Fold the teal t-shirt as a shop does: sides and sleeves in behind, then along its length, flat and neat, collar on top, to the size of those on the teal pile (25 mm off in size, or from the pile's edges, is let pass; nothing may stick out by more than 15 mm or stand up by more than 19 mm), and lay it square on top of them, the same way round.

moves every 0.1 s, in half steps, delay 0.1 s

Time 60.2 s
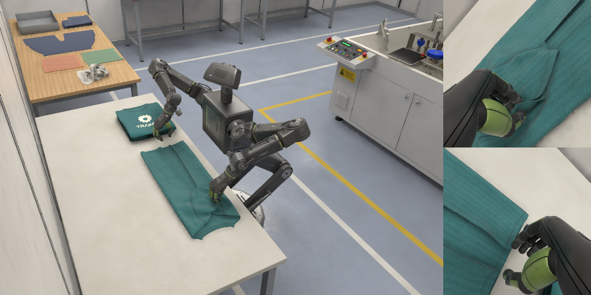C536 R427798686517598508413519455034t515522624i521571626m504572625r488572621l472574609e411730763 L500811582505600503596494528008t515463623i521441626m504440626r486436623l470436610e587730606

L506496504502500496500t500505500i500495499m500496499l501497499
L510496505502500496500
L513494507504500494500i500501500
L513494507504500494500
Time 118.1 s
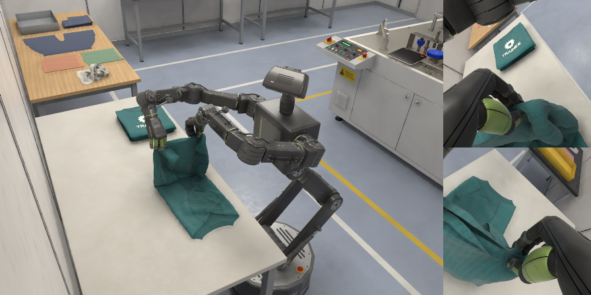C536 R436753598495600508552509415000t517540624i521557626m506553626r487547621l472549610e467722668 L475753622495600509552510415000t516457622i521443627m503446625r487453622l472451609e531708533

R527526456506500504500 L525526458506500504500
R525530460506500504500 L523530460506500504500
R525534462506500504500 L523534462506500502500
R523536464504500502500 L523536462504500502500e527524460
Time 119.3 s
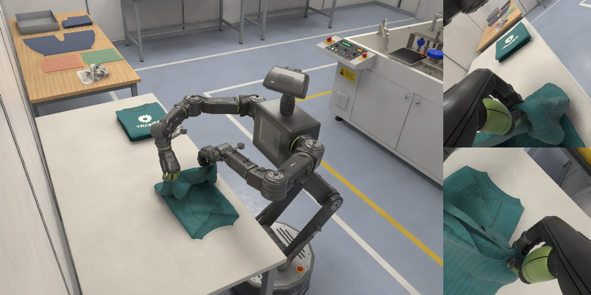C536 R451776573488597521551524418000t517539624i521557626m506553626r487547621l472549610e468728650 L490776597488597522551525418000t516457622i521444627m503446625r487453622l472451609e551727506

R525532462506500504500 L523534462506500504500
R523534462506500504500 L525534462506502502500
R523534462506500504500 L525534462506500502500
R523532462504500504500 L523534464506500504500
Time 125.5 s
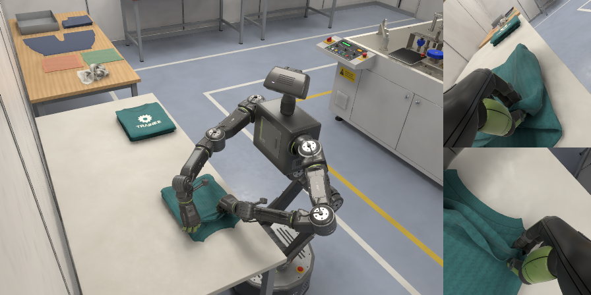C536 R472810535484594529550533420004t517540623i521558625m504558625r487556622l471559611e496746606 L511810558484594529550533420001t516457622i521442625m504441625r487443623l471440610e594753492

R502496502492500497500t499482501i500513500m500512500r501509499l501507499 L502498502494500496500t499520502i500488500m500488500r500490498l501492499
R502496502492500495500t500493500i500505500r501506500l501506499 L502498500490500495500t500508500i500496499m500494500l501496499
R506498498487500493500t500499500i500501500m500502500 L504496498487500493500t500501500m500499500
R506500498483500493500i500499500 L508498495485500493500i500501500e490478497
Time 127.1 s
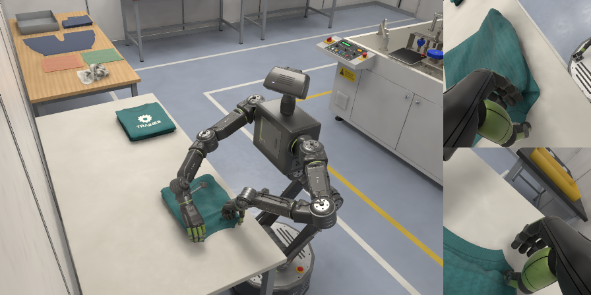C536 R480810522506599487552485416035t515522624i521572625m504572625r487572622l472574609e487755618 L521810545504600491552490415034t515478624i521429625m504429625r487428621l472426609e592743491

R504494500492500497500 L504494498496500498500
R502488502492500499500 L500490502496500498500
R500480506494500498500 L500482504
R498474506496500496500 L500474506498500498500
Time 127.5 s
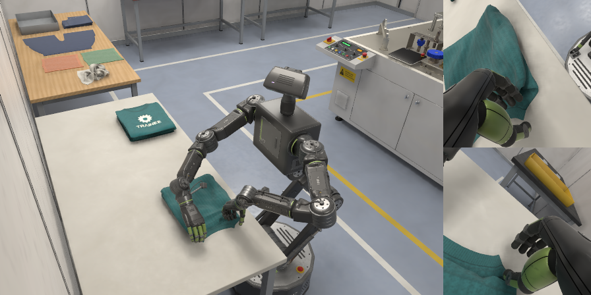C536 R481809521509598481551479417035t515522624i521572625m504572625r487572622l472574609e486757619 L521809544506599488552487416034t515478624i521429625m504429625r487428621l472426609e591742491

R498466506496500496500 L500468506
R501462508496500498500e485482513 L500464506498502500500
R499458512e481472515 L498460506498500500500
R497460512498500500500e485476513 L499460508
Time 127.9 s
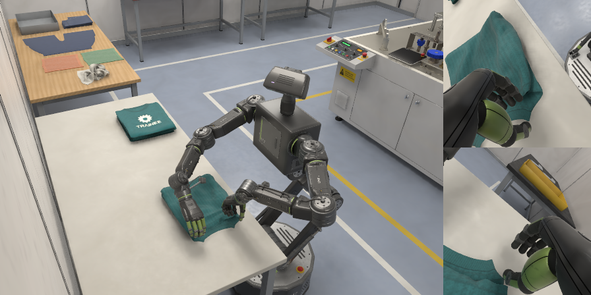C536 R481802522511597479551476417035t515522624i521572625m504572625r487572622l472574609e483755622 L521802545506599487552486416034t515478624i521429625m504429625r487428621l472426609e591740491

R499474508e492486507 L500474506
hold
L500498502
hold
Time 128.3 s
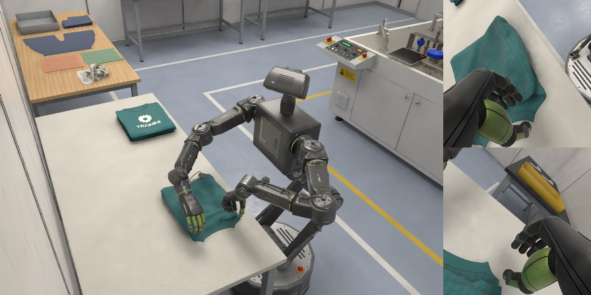C536 R480798523511597478551476417035t515522624i521572625m504572625r487572622l472574609e480751624 L521798545506599487552485416034t515478624i521429625m504429625r487428621l472426609e591738491

R500498504
hold
R500496506
R499498508
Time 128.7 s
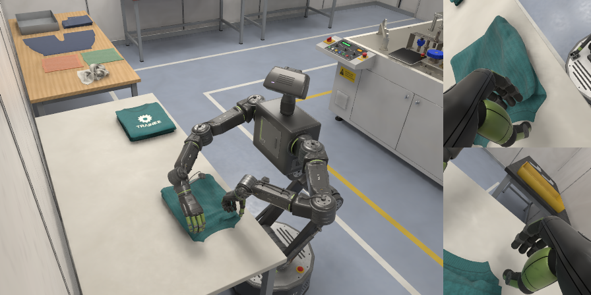C536 R480798523511597478551476417035t515522624i521572625m504572625r487572622l472574609e480751624 L521798545506599487552485416034t515478624i521429625m504429625r487428621l472426609e591738491

hold
hold
R502496504
hold
L500498504
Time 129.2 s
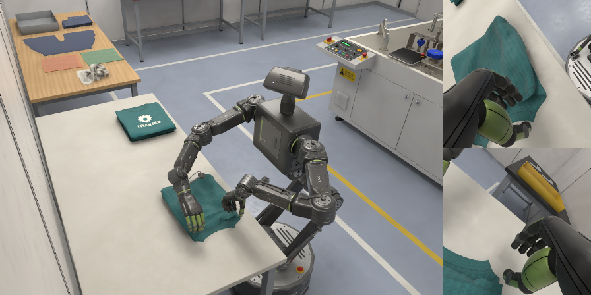C536 R480798524511597478551476417035t515522624i521572625m504572625r487572622l472574609e480751625 L521798545506599487552485416034t515478624i521429625m504429625r487428621l472426609e591738491

R497498512504500502500 L491500513502500502500
R494500527512498505500 L476500526508500503500e474498502
R492502533517498507500 L470502530510500503500
R492504531515500507500 L470504530508500505500
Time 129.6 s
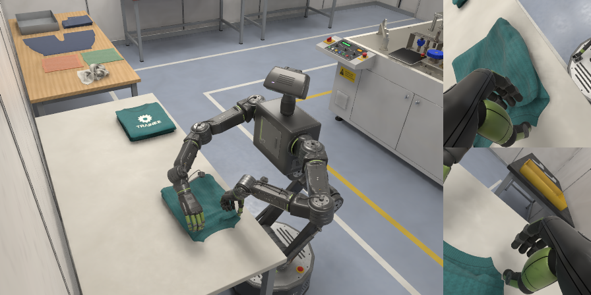C536 R479798526509598482552480417035t515522624i521572625m504572625r487572622l472574609e479750626 L518798548505599490552489415034t515478624i521429625m504429625r487428621l472426609e588738491

R494506529513502507500 L476508528508500505500
R494506525513500507500 L480508524508500505500
R496506520510500505500 L484508521508500505500
R495508516508500503500 L487510517506500504500
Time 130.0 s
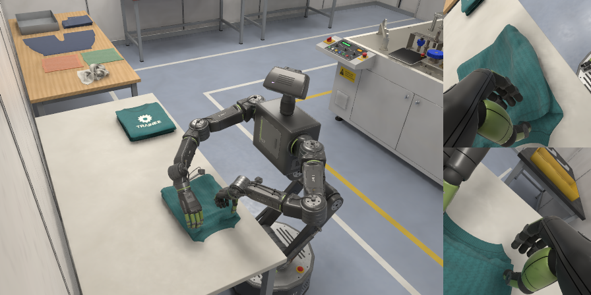C536 R477800533504600493553492415035t515522624i521572625m504572625r487572622l472574609e477747628 L512800554502600496552496415034t515478624i521429625m504429625r487428621l472426609e583740492

R495512514508500503500 L491512515506500504500
R497512512506500504500 L495512512
R499514510506500504500 L497514510504500502500
R499516508506500504500 L499518510504500502500
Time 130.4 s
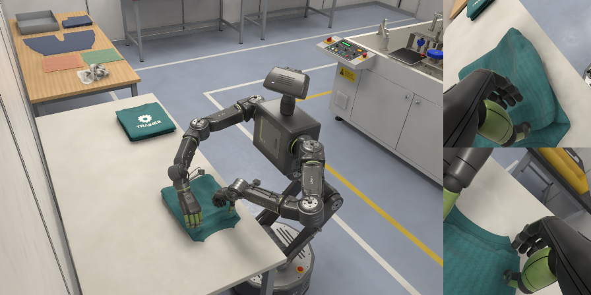C536 R476803535501600499553498415035t515522624i521572625m504572625r487572622l472574609e477746628 L510803557499600501553501415034t515478624i521429625m504429625r487428621l472426609e581742492

R499520508 L499520508504500504500
R500522506502500502500 L498522506
R500524506502500502500 L498524506502500502500
R500524504502500502500 L498524506
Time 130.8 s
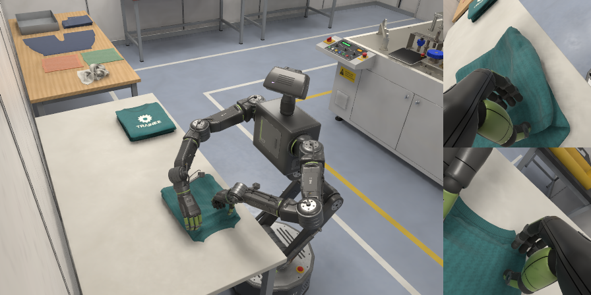C536 R475807537499600502552502415035t515522624i521572625m504572625r487572622l472574609e478747627 L509808558498600504553504415034t515478624i521429625m504429625r487428621l472426609e581745493

R500516504 L500516504
hold
hold
hold
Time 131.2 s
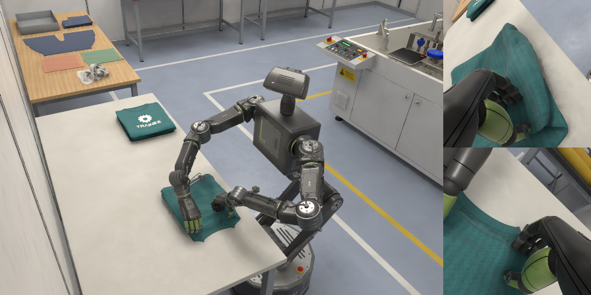C536 R475811537498600503552504415035t515522624i521572625m504572625r487572622l472574609e479749626 L509811558497600505552505415034t515478624i521429625m504429625r487428621l472426609e580747493

hold
R500498504t500502500i500498500m500498500r500497500l500497500 Lt500498500i500502500m500502500r500502500l500503500
R498498506t500505500i500495500m500496500r500494500l500495500 L498498504t500496500i500504500m500504500r500504500l500506500
R498498506m500496500l500495500 L498498506i500504500m500504500r500504500
R498498506t500504500i500495500m500496500r500494500l500495500 L498498506t500496500i500504500m500504500r500504500l500505500
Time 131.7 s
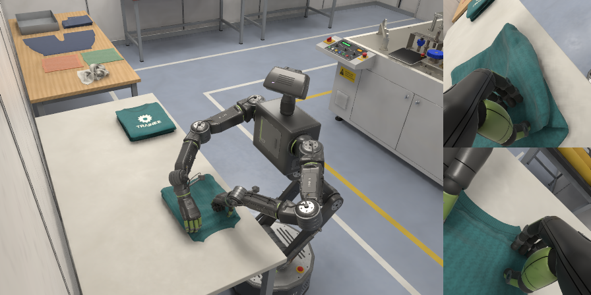C536 R475811537498600503552504415029t515525624i521568625m504569625r487568622l472570609e478749627 L509811559497600505552505415029t515475624i521432625m504432625r487431621l472430609e580747493

R500498506t500504500i500495500m500496500r500494500l500495500 L500498506i500504500m500504500r500504500l500505500
R500498506t500504500i500495500m500496500r500494500l500495500 L500498506t500497500i500504500m500504500r500504500l500505500
R500498506t500504500i500495500m500495500r500494500l500495500 L498498506t500497500i500505500m500505500r500504500l500504500
R500496506t500504500i500495500m500495500r500494500l500495500 L498498506t500497500i500505500m500505500r500504500l500505500
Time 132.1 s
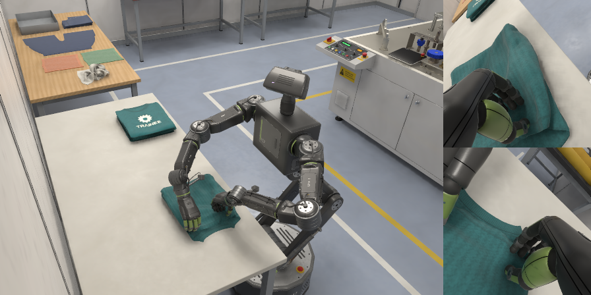C536 R474811538498600503552504415019t515530624i521562625m504564625r487561622l472564609e478749627 L508811560497600505552505415021t515472624i521436625m504436625r487436621l472436609e579747493

R498496506t500504500i500495500m500495500r500494500l500495500 Lt500496500i500505500m500505500r500504500l500504500
R498498506t500504500i500495500m500495500r500494499l501495500 L500498506t500496500i500505500m500505500r500504500l500504500
Rt500505500i500494500m500495500r500494499l501495500 Lt500496500i500505500m500505500r500505500l500504500
Rt500505500i500494500m500495500r500494500l500495500 Lt500496500i500505500m500505500r500505500l500504500
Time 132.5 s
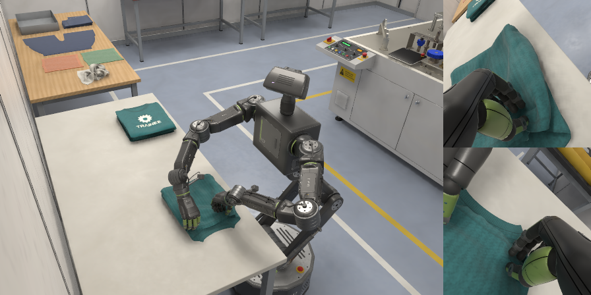C536 R474811539498600503552504415008t515534624i521556626m504558625r487553622l472557609e478749628 L508811560497600505552505415010t515468624i521443625m504443625r487441621l472441609e579747493

Rt500505500i500494500m500495500r500495500l500495500 Lt500496500i500505500m500505500r500505500l501505500
Rt500505500i500493499m500495500l500495500 Lt500496500i500506500m500505500r500505500l501505500
Rt500506500m500495500l500495500 Lt500496500i500506499m500505500r500505500l500505500
Rt500508499m500494499l500497500 Lt500496500i500505499m500505500r500505500l500505500
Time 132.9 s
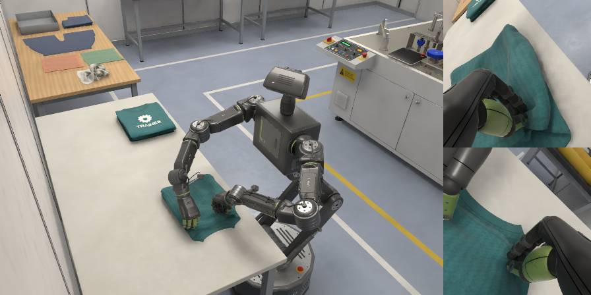C536 R474811539498600503552504415000t515537625i521551626m504553626r487548622l472551609e478749628 L508811560497600505552505415000t515463624i521449626m504449626r487448621l473447609e578747493

Rt500512496i499494498m500497498 L500498502t500495500r501505500l500503500
Rt503529488i498486494m501492496 Lt500494500i500503499
Rt505542478i497478489m501488494 Lt500494500
Rt506546474i497475487m501487493 Lt500493499
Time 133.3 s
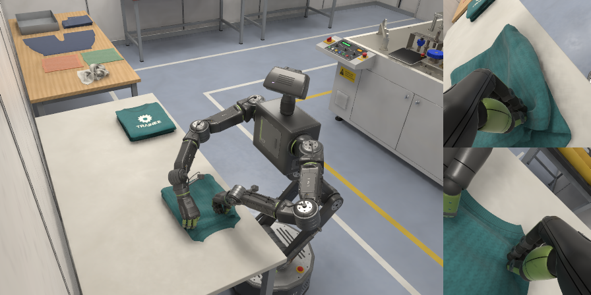C536 R474811539498600503552504415000t515537626i521549625m504551626r487547621l472549609e478749628 L508811560497600505552505415000t515461625i521451625m504452626r488453622l472451609e578747493

Li500501500
R502498502i497478488 Lt502481492i499510496m500506497
Lt505467483i498518491m501510494
Rt505538477m498486492 Lt507459475i497524488m502512493
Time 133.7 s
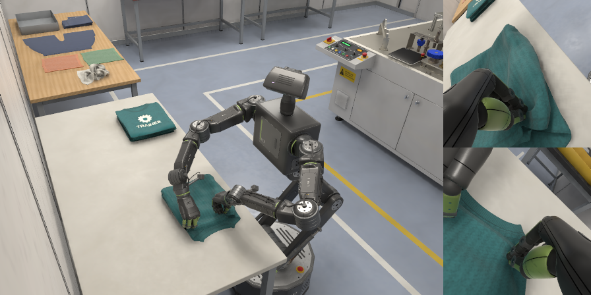C536 R474811539498600503552504415000t516545624i522549625m507551626r487547621l472549609e478749628 L508811560497600505552505415000t514457625i522451625m503453626r488453622l472451609e578748493

hold
Lt508464477
Lt508465478m503511493
Li497522488
R500492504 L500492504
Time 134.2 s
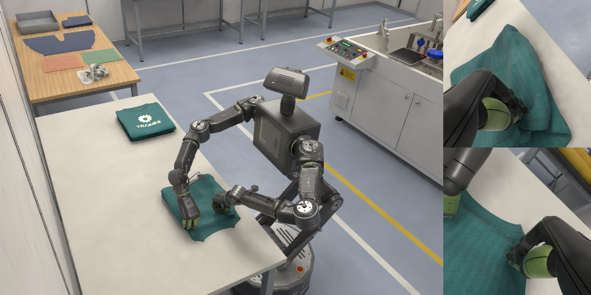C536 R474811539498600503552504415000t516545624i522549625m507551626r487547621l472549609e478749628 L508811560497600505552505415000t512452623i521452625m502453625r488453621l472451609e578748493

R500486506 L500486506m502512493
R499480508 L499478508
R497474510 L497474510
R497470510 L497472510
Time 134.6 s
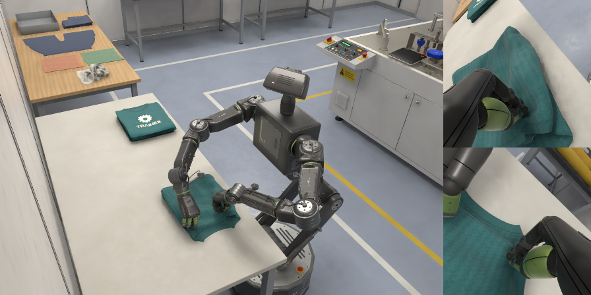C536 R474809539498600503552504415000t516545624i522550625m507552627r487547621l472549609e477748629 L508809561497600505552505415000t513452623i522452625m504452626r488453621l472451609e578747493

R497472510 L497472510e492486501
R497476508 L499476510e492484501
R499480508 L499482508t502505502i499497501m500497500r500496500l500496500
hold
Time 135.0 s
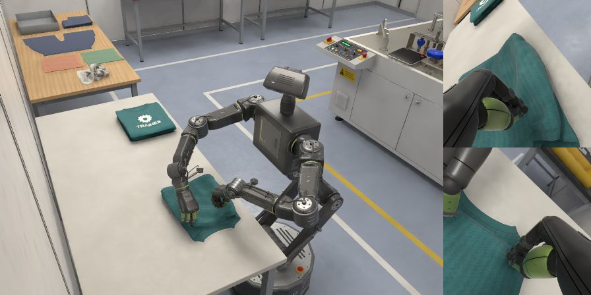C536 R473804541498600503552504415000t516545624i522550625m507552627r487547621l472549609e475745631 L507804563497600505552505415000t513452623i522452625m504452626r488453621l472451609e577744493

hold
Lt501496498i500504498m500500499
Lt501494497i500505498m500501499
hold
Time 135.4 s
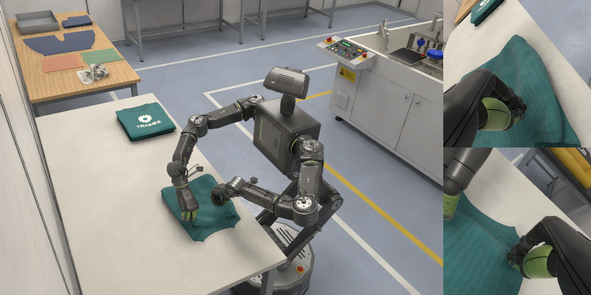C536 R473803541498600503552504415000t516545624i522550625m507552627r487547621l472549609e475744632 L507803563497600505552505415000t514455624i521448626m504450625r488450621l472447609e576743493

Lt501498499i500503499m500501500
Lt501500500m499500500
Li500502499m500499500
Lt500500499
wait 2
R500494502 L506496494504500502500t500504501i500498501m499497501r499496501l500497501
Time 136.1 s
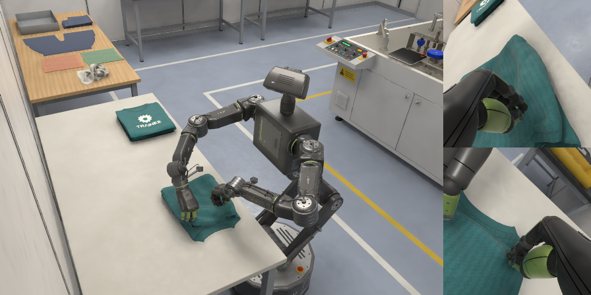C536 R473803541498600503552504415000t516545624i522550625m507552627r487547621l472549609e475744632 L507803563497600505552505415000t514455622i523448626m503449625r488449621l472447609e576743493

R500490504 L511496483510500503500t500515502i501488502m499486502r500491500l499490501
R502488504 L516498477512500505500t500525502i501478502m499482502r500480501l499482501
R502488504 L516498477511502507500t500523501i500480500m501483500r500484500l500482500
R500486504 L515498481510502505500t501514500i498488499m501488499r500491499l501488499
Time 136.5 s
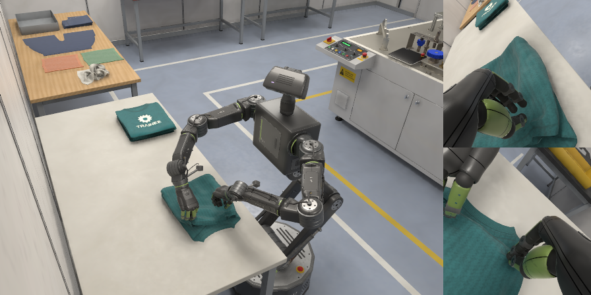C536 R473801541498600503552504415000t516545624i522550625m507552627r487547621l472549609e475743632 L508802559495599511552512416016t514468624i523437628m502437627r488439622l471437610e583745492

R498486504 L513498483512500505500i498496498r500493499l501493499
R498488504 L511500485513500507500t501501500
R500488504 L511502485513500507500
R500488504 L511504485515500507500
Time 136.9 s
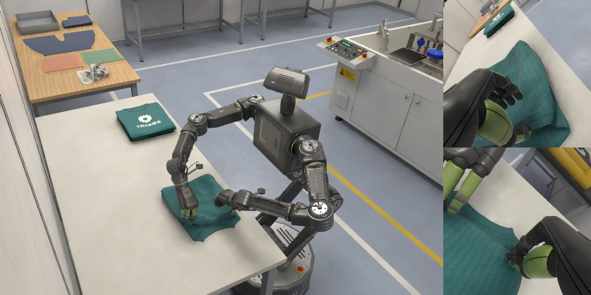C536 R472799542498600503552504415000t516545624i522550625m507552627r487547621l472549609e475742632 L511802555490598519551522417042t514482624i522425626m503426626r488426621l472424609e591747492

R500488504 L511506487515500507500t500499500m501500499
R500488504 L507506491512500505500i500501500
R500488504 L504508494508500503500
R500492504 L504510498504500502500
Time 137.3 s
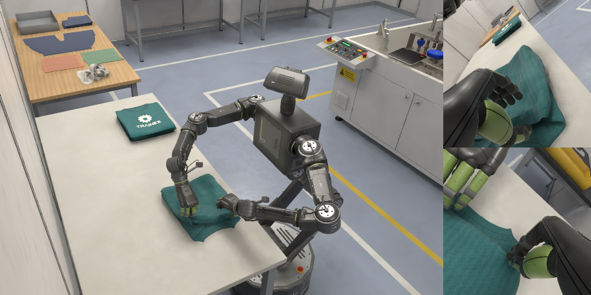C536 R472797542498600503552504415000t516545624i522550625m507552627r487547621l472549609e474741633 L513804552485594529550533420041t515481624i521425626m504426625r488425621l472423609e597750492

L502508502
L500508504
L500512504
L500514504
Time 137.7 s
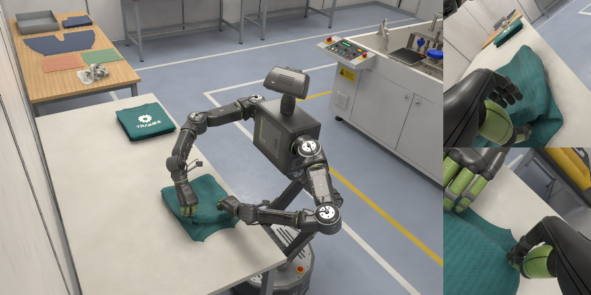C536 R472796542498600503552504415000t516545624i522550625m507552627r487547621l472549609e474741633 L513806552484594531550535420040t515481624i521426626m504426625r488425621l472423609e598752492

L500512504
L500508502
L500502502
hold
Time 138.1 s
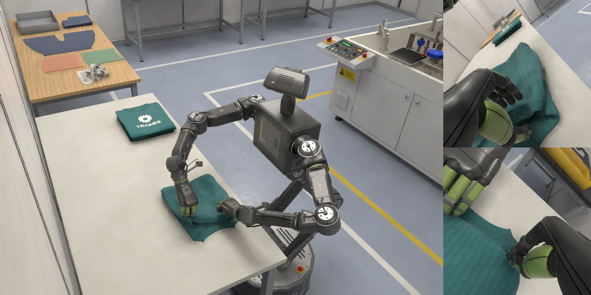C536 R472796542498600503552504415000t516545624i522550625m507552627r487547621l472549609e474741633 L513809552484594531550535420040t515481624i521426626m504426625r488425621l472423609e598753492

hold
L498498506502500504500
L497498510506500506500
L497498510508500505500
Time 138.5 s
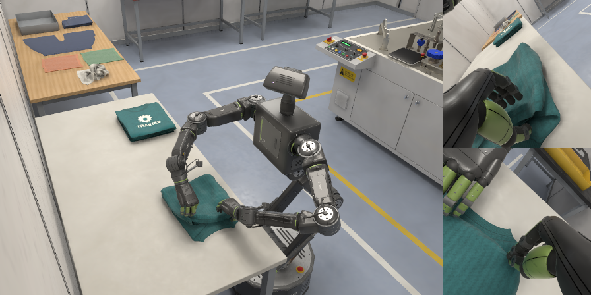C536 R472796542498600503552504415000t516545624i522550625m507552627r487547621l472549609e474741633 L512809553483593532549537421040t515481624i521426626m504425625r488425621l472423609e598753493

L497498512506500504500
L495498514504500502500
L495498514504502502500
L495498514504500502500e490502501
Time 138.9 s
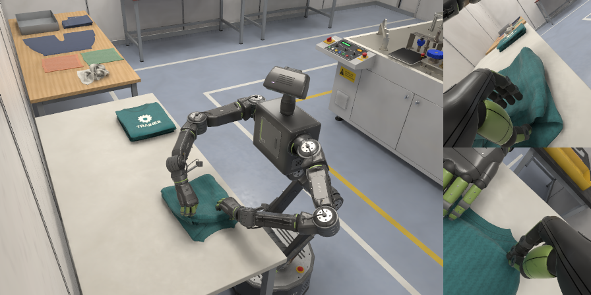C536 R472796542498600503552504415000t516545624i522550625m507552627r487547621l472549609e474741633 L511809555481591537548541423040t515481624i521426626m504425625r488425621l472423609e597755493

L493498515502500502500
L493496517
L493498517
L497498510502500500500
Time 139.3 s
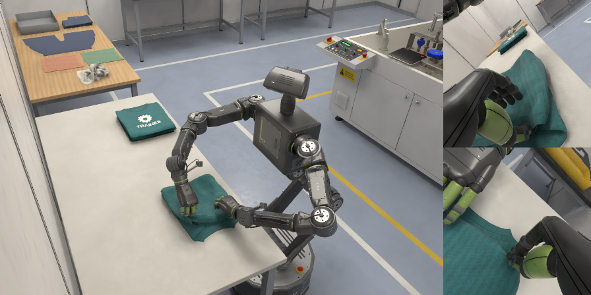C536 R472796542498600503552504415000t516545624i522550625m507552627r487547621l472549609e474741633 L510809558480590538547543423040t515481624i521426626m504425625r488425621l472423609e595756493

hold
hold
hold
hold
L498500504490498497500
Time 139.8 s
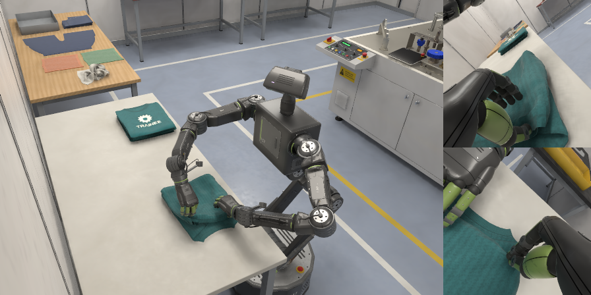C536 R472796542498600503552504415000t516545624i522550625m507552627r487547621l472549609e474741633 L509809558480590539547544424040t515481624i521426626m504425625r488425621l472423609e594756493

L498504506481498491500
L498504506479500490500
L498504506479500490500
L498504506479500492500
